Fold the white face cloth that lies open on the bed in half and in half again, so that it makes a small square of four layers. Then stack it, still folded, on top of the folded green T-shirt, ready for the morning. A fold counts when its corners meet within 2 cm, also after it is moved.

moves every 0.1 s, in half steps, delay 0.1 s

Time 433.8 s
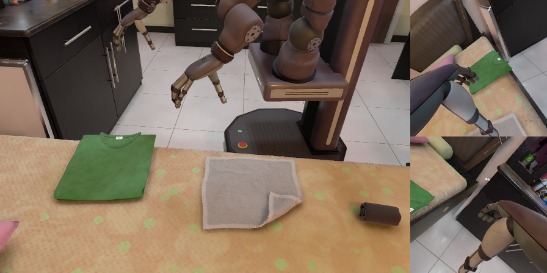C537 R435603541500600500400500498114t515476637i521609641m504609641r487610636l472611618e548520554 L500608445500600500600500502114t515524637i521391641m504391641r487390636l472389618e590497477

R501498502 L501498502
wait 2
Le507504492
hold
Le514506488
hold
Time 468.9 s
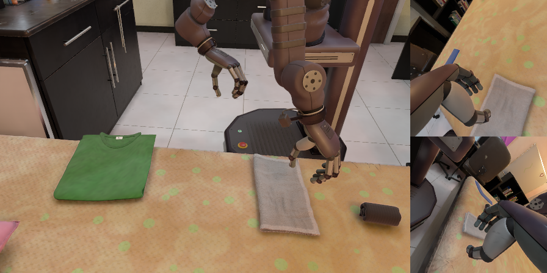C537 R519617476507597476592484463045t515512640i521572641m504572640r488573636l473575621e508522573 L566631395482597518424475560048t515489639i521427640m504426640r488426636l472424620e546493452

R413490638502556483500 L490528574498542505500e362578573
R415492646502556483500 L488526575491544500500e340608599
R416490651502556483500 L490524574487544498500e345626614
R418492651502556483500 L492524573485544497500
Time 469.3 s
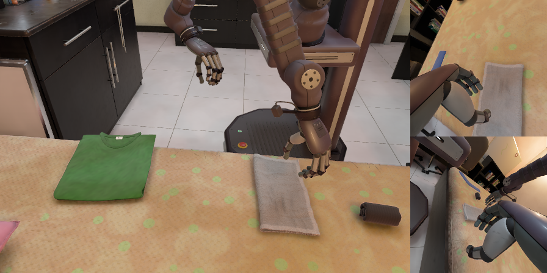C537 R504616498508596475573477435045t515512640i521572641m504572640r488573636l473575621e504517598 L564637408482596524443470577048t515489639i521427640m504426640r488426636l472424620e527503462

R421490648502554483500 L495526575485544497500
R430492631503546485500 L496528577485544497500
R441492609502538487500 L497530579485546494500e439628613
R458494577501528490500 L497532579485546494500e454628616
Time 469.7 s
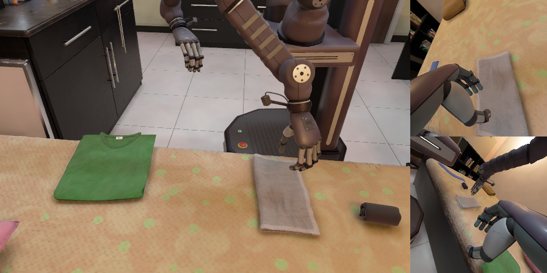C537 R490614523509596473546471416045t515512640i521572641m504572640r488573636l473575621e506514621 L563642420490598519465479591048t515489639i521427640m504426640r488426636l472424620e508525481

R471496552502518495500 L498532581485544494500e466624618
R486498528501510497500 L499530578486542496500e483616616
L500526571489538497500e495596603
L500522555492530498500e500558566
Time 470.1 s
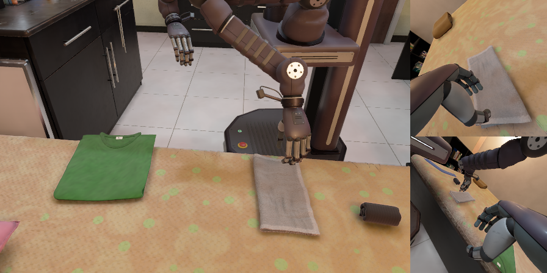C537 R484614533510595472533470411045t515512640i521572641m504572640r488573636l473575621e508513629 L563647433497599512489488599048t515489639i521427640m504426640r488426636l472424620e501546501

L502514538495520498500e501524531
L503508521e500504509
L503502510498504501500e500500500
hold
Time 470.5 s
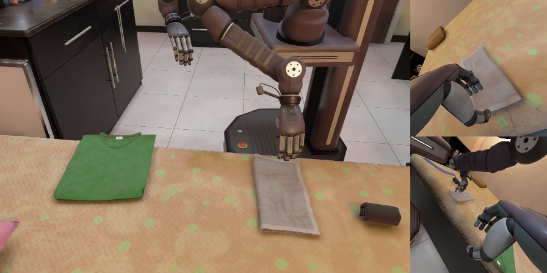C537 R484614534510596472533470410045t515512640i521572641m504572640r488573636l473575621e508513630 L563650440500600508503492600048t515489639i521427640m504426640r488426636l472424620e501553510

L500500500
L500500500500500500500
hold
hold
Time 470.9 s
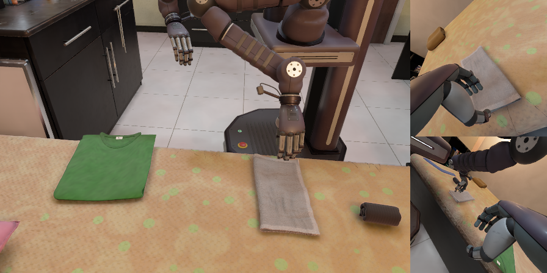C537 R484614534510596472533470410045t515512640i521572641m504572640r488573636l473575621e508513630 L563650441500600508504492600048t515489639i521427640m504426640r488426636l472424620e501553509

hold
hold
hold
hold
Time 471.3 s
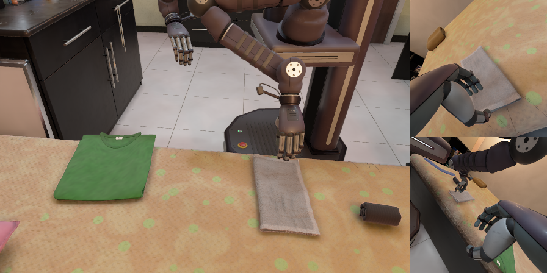C537 R484614534510596472533470410045t515512640i521572641m504572640r488573636l473575621e508513630 L563651441500600508504492600048t515489639i521427640m504426640r488426636l472424620e501553509

L501508502496500500500
L500520504491500500500
L500540509485500501500
L501554511478500501500
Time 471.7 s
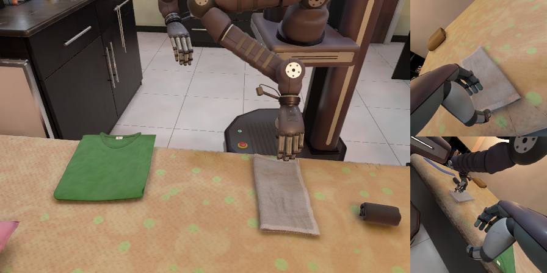C537 R484614534510596472533470410045t515512640i521572641m504572640r488573636l473575621e508513630 L563652441500600506504494600048t515489639i521427640m504426640r488426636l472424620e501555511

L503556510478500501500e518568554
L504550507482500501500e514548526
L503538505489500501500e507526505
L501530502
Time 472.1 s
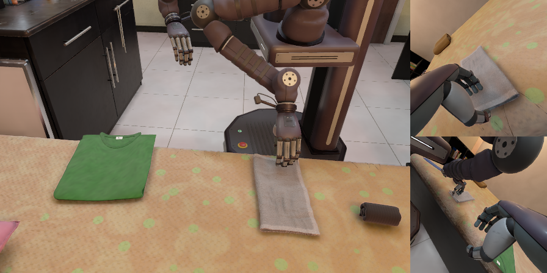C537 R484614534510596472533470410045t515512640i521572641m504572640r488573636l473575621e508513630 L563661442500600494504506600048t515489639i521427640m504426640r488426636l472424620e504566519

L500518500
hold
hold
hold
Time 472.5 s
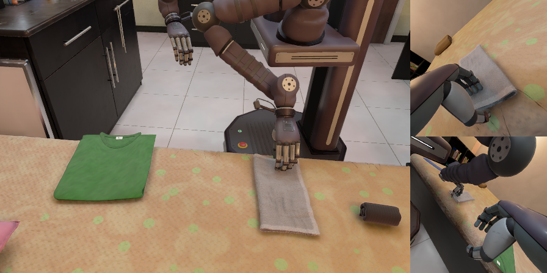C537 R484614534510596472533470410045t515512640i521572641m504572640r488573636l473575621e508513630 L563664442499600492504508600048t515489639i521427640m504426640r488426636l472424620e505568519

L501502497t500495500i500505500m500505500r500504500l500505500
L502502495
L501502493r500504500l500505500
L501502493t500496500i500505500m500505500r500504500l500505500
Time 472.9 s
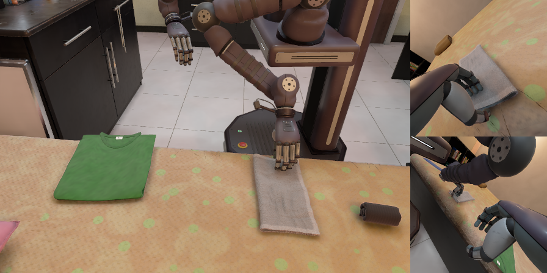C537 R484614534510596472533470410045t515512640i521572641m504572640r488573636l473575621e508513630 L563664441499600492504508600042t515487639i521429641m504429640r488429636l472427620e505568518

L501500493i500505500m500505500r500504500l500505500
L501500493t500496500i500505500r500504500l500505500
L501500493t500496500i500505500m500505500r500504500l500505500
L501502493t500496500i500505500m500505500r500504500l500505500
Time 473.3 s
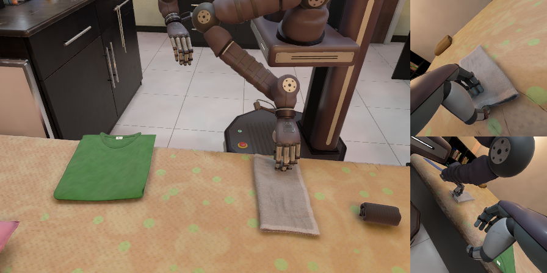C537 R484614534510596472533470410045t515512640i521572641m504572640r488573636l473575621e508513630 L563664440499600491504509600034t515483639i521434641m504434640r488434635l472433621e504568517

L501502493t500496500i500505500r500504500l500505500
L501502493t500496500i500505500m500505500r500504500l500505500
L501502493t500496500i500505500m500504500r500504500l500505500
L501502493t500496500i500505500m500504500r500504500l500505500
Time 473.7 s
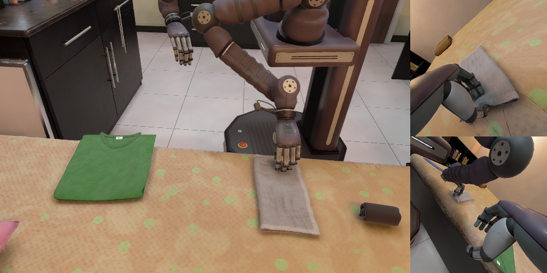C537 R484614534510596472533470410045t515512640i521572641m504572640r488573636l473575621e508513630 L563664438499600491504509600024t515478639i521440641m504440640r488439635l472439621e504569516

L501502493t500496500i499505500m500504500r500504500l500505500
L501502493t500496500i499505500m500504501r500504500l500505500
Lt500495500i500505500m500504501r500504500l500505500
Lt500495500i500505500m500504501r500504500l500505500
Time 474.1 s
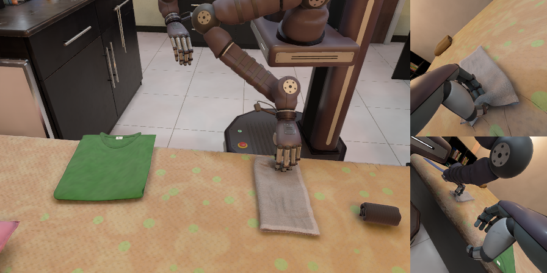C537 R484614534510596472533470410045t515512640i521572641m504572640r488573636l473575621e508513630 L563664437499600491504509600014t515474640i521445641m504445640r488444635l472446621e504569514

Lt500495500i500505500m500505500r500504500l500505500
Lt500494500i500506500m500505500r500504500l500505500
Lt500493499i500501499m500506499r500504500l500505500
L501502502t500490497i499506497m500503498r500507500l500501500
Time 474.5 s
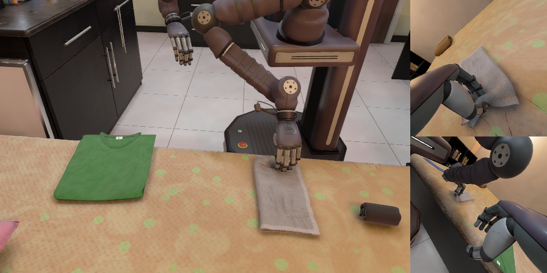C537 R484614534510596472533470410045t515512640i521572641m504572640r488573636l473575621e508513630 L563664436499600491504509600009t515472640i521448642m504448641r488449636l472452621e504568514

L500498500t502475491i498515493m500508496r500506500l500501500
L500488496504500500500t504463484i497522490m500512494
L499472489506500499500t504460482i497524489m501513494r500502500
L499456482509500500500i498523488e488454466
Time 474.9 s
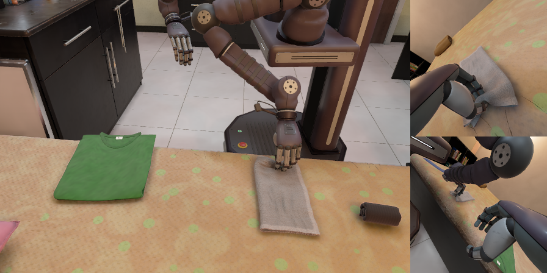C537 R484614534510596472533470410045t515512640i521572641m504572640r488573636l473575621e508513630 L563664436499600492504508600004t515469639i520449641m504450641r488456636l472454621e504568513

L502444478509498500500e488444461
L501442477510498501500t505460481i498524488m500512494r500501500e490444460
L501452481509498500500m500513494e494450464
L502466487r500501500
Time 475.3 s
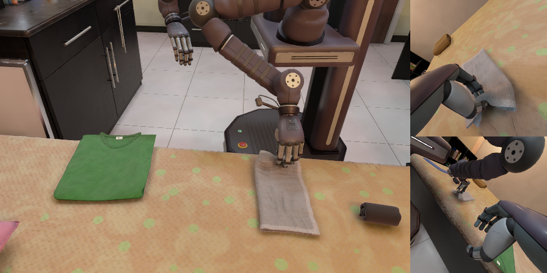C537 R484614534510596472533470410045t515512640i521572641m504572640r488573636l473575621e508513630 L563656433500600497504503600003t516468640i522450641m505450641r487457636l472455621e502560507

L502482495
Lt504459481i497524488
L500496500501500502500
Li497525488
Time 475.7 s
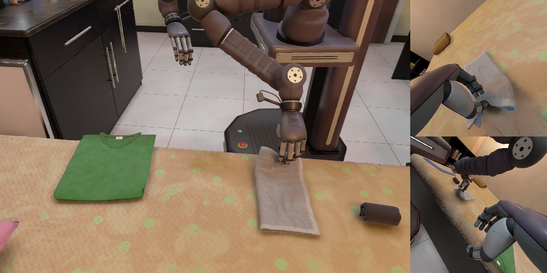C537 R484614534510596472533470410045t515512640i521572641m504572640r488573636l473575621e508513630 L563652432500600499503501600003t516468640i521450641m505451641r487457636l472455621e501555504

Li498526487m500514493
hold
Lt504458480
hold
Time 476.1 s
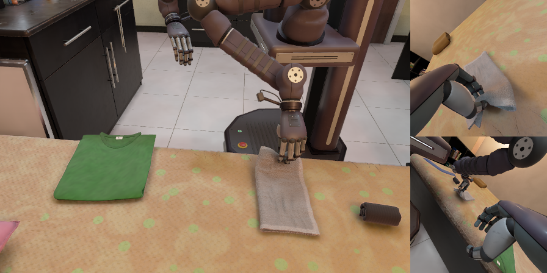C537 R484614534510596472533470410045t515512640i521572641m504572640r488573636l473575621e508513630 L562651432499600500503500600002t515468640i521450642m503451641r487457636l472455621e501555504

L502494495502500499500
L501486486506500499500
L498472467513498500500
L496456447519498501500
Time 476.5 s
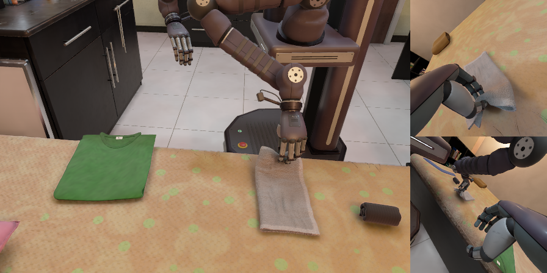C537 R484614534510596472533470410045t515512640i521572641m504572640r488573636l473575621e508513630 L562651431500600501503499600002t515468640i521450642m503451641r487457636l472455621e501553502

L494444426528496501500e520380391
L496436409532496501500i497526487
L496450393536496499500
L498470383534498500500e583384355
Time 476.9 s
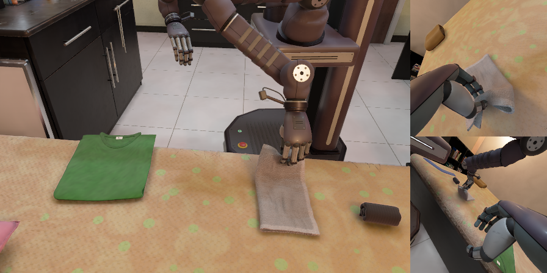C537 R484614534510596472533470410045t515512640i521572641m504572640r488573636l473575621e508513630 L561643421499599515501485599002t515468640i521450642m503452641r487457636l472455621e504536486

L496502379531498499500e585434363
L497528381527498499500m502513494e580482375
L495546391522498499500e571514391
L496552404520498498500e561536408
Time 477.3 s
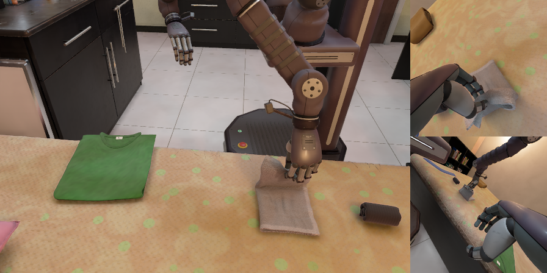C537 R484614534510596472533470410045t515512640i521572641m504572640r488573636l473575621e508513630 L560642402499594534499466594002t515468640i521451642m503452641r487458636l472455621e518521462

L496550425515500499500
L498546442509500500500t504457480
L499546460
L499546469501500502500
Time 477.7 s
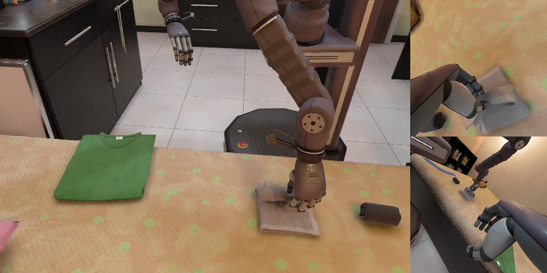C537 R484614534510596472533470410045t515512640i521572641m504572640r488573636l473575621e508513630 L560650387500590543498457590002t516468640i521451642m505452641r487457636l472455621e527528448

L499542478m500514493
L499534485i496526486
L500522491
hold
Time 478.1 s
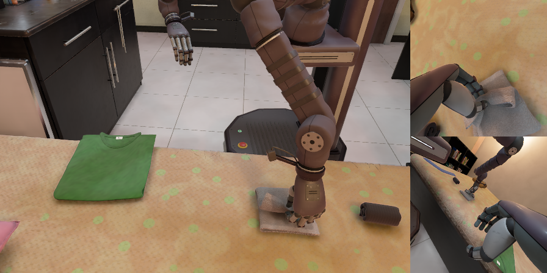C537 R484614534510596472533470410045t515512640i521572641m504572640r488573636l473575621e508513630 L559658383499590544499456590002t516468640i522451642m504452641r487458636l472455621e530535444

Lt504457479
hold
hold
hold
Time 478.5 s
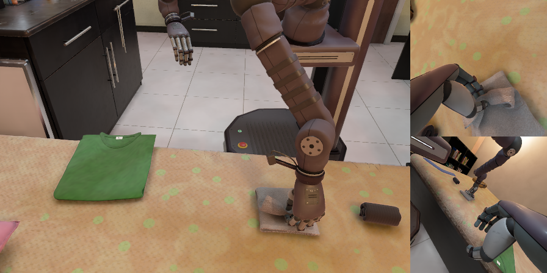C537 R484614534510596472533470410045t515512640i521572641m504572640r488573636l473575621e508513630 L559659382499590543499457590002t516468640i522451642m504452641r487458636l472455621e530536444

hold
hold
L501496502
hold
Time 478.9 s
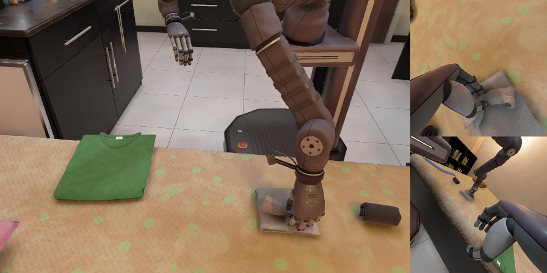C537 R484614534510596472533470410045t515512640i521572641m504572640r488573636l473575621e508513630 L559659382499590543499457590002t516468640i522451642m504452641r487458636l472455621e530536444

hold
hold
L501498497
L501498493
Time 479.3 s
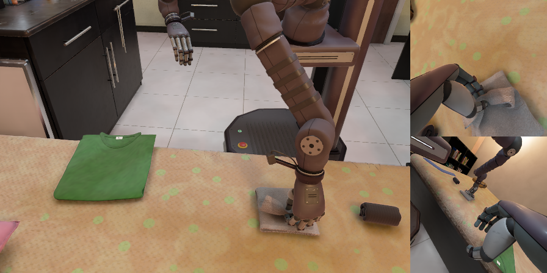C537 R484614534510596472533470410045t515512640i521572641m504572640r488573636l473575621e508513630 L559659382499590543499457590002t516468640i522451642m504452641r487458636l472455621e530536444

L501500490
L501500490
L501498493
L500498496
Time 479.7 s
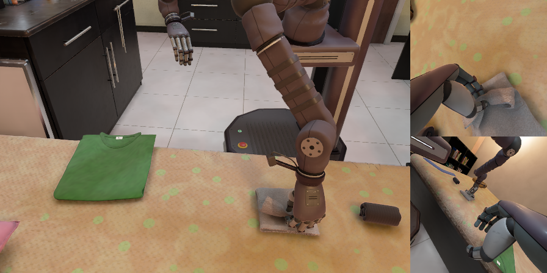C537 R484614534510596472533470410045t515512640i521572641m504572640r488573636l473575621e508513630 L559659381499590543499457590002t516468640i522451642m504452641r487458636l472455621e531537443

hold
hold
hold
Lt503462483i496521489m500510495r500497501l500497501
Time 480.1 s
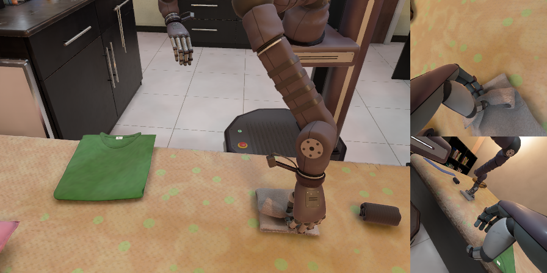C537 R484614534510596472533470410045t515512640i521572641m504572640r488573636l473575621e508513630 L559659380499590543499457590002t516468640i522451642m504452641r487458636l472455621e531537443

Lt501486494i499502496m500494498r500490501l500488502
Lt499515499i498482499m500482499r499469502l499476501
Lt497526499i497474499m501477499r499468501l500473500
Lt499531500i498473499m501480500r501478499l501481499
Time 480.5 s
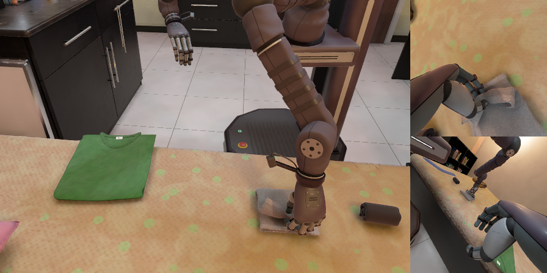C537 R484614534510596472533470410045t515512640i521572641m504572640r488573636l473575621e508513630 L559659380499590543499457590008t516468639i523445641m504444640r487445637l472443622e531537443

Lt499518499i499485499m500485500r501491498l501490499
Lt500504500i499496500m500492500l500493499
Lm500497500l500495499
hold
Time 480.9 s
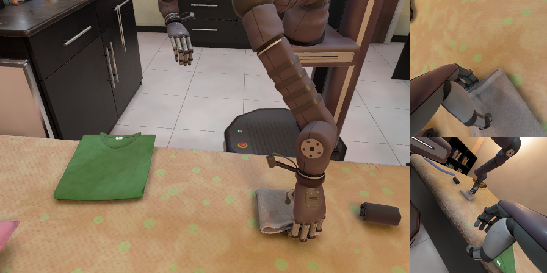C537 R484614534510596472533470410045t515512640i521572641m504572640r488573636l473575621e508513630 L559659380499590543499457590060t515496639i521421640m504422640r488422636l473422621e531537443

Lt500499500
hold
hold
L501496493
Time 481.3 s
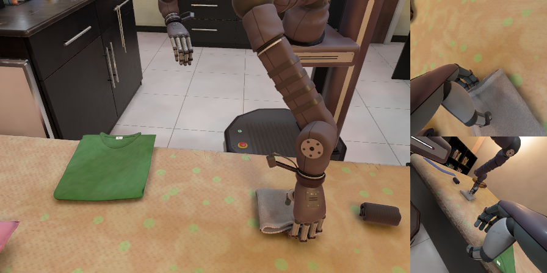C537 R484614534510596472533470410045t515512640i521572641m504572640r488573636l473575621e508513630 L559659380499590543499457590057t515494640i521422641m504422640r487422636l473419621e531537443

L501496481
L500490466
L499482457
L500458466e508492493
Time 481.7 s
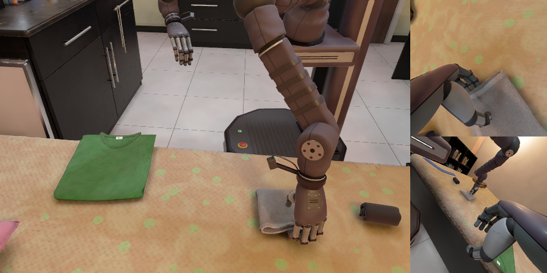C537 R484614534510596472533470410045t515512640i521572641m504572640r488573636l473575621e508513630 L559659377499590543499457590057t515494639i521422641m504422640r487422636l473419621e532538442

L501438481
L499432507491500500500
L500440530482502501500
L499460548473502501500
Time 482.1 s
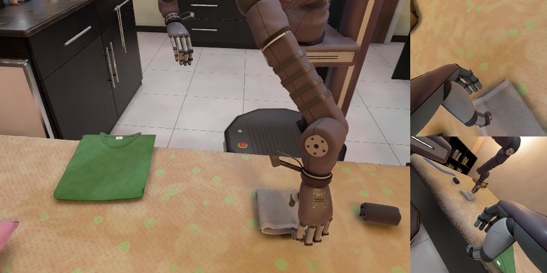C537 R484614534510596472533470410045t515512640i521572641m504572640r488573636l473575621e508513630 L559651373499591542499458591057t515494639i521422641m504422640r487422636l473419621e533534442

L503478560466504500500e436476571
L506490570462504500500e418516588
L509494575459504500500e403556607
L509492575456504499500
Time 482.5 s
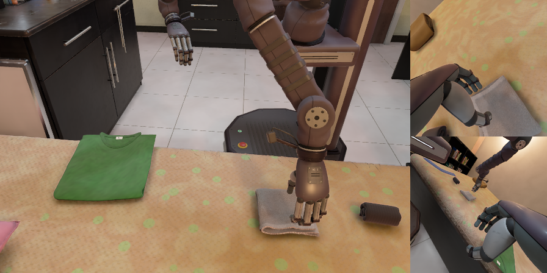C537 R484614534510596472533470410045t515512640i521572641m504572640r488573636l473575621e508513630 L558646381499597526501474597057t515494639i521422641m504422640r487422636l473419621e523528452

L508490573454504500500
L506492565454504500500
L506496558457504501500
L506504561466502500500e464600610
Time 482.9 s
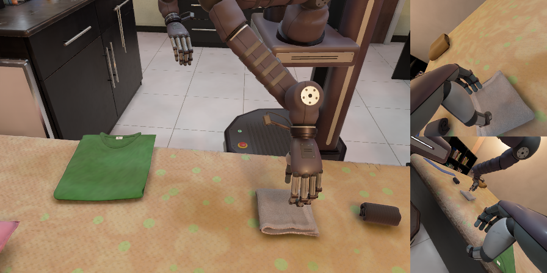C537 R484614534510596472533470410045t515512640i521572641m504572640r488573636l473575621e508513630 L560645392499600500502500600057t515494639i521422641m504422640r487422636l473419621e509542472

L505514568475502500500
L504516562482502501500
L502516546488502500500
L503510526
